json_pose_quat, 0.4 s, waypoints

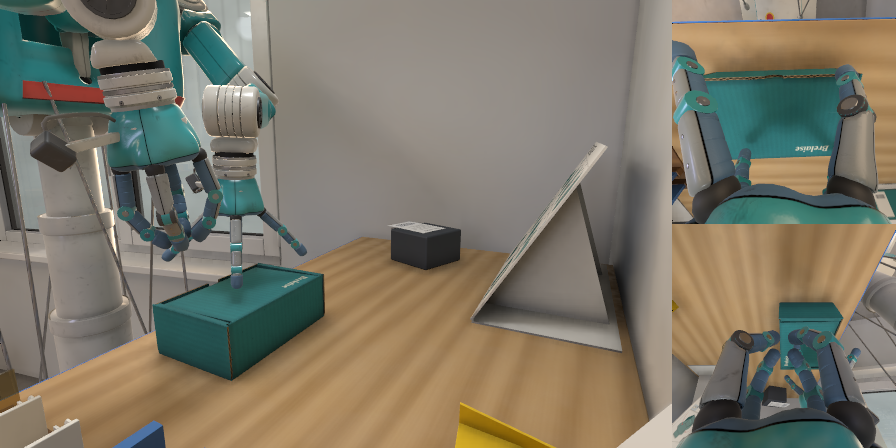R 496 -165 969, 0 21 -98, -69 71 15, 17, tips 0 -15 123, 16 0 123, 0 15 123, -16 0 123. L 420 -7 887, -8 3 -100, -66 75 8, 126, tips 0 73 123, 96 0 109, 0 -73 123, -96 0 108. Base. Camera 829 -439 1057, -48 86 -20, 88 48 -2
{"right": {"position": [0.496, -0.165, 0.969], "rotation": [0.038, -0.368, 0.924, 0.099], "gripper": 0.017, "thumb": [0.000, -0.015, 0.123], "index": [0.016, 0.000, 0.123], "middle": [0.000, 0.015, 0.123], "ring": [-0.016, 0.000, 0.123]}, "left": {"position": [0.420, -0.007, 0.887], "rotation": [0.034, 0.355, -0.934, -0.028], "gripper": 0.126, "thumb": [0.000, 0.073, 0.123], "index": [0.096, 0.000, 0.109], "middle": [0.000, -0.073, 0.123], "ring": [-0.096, 0.000, 0.108]}, "base": [0.000, 0.000, 0.000]}

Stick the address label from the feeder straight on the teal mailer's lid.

{"right": {"position": [0.496, -0.164, 0.969], "gripper": 0.018, "middle": [0.000, 0.016, 0.123]}, "left": {"position": [0.431, 0.079, 0.904], "rotation": [-0.060, 0.218, -0.968, -0.106], "thumb": [0.000, 0.071, 0.123], "middle": [0.000, -0.071, 0.123], "ring": [-0.096, 0.000, 0.109]}}
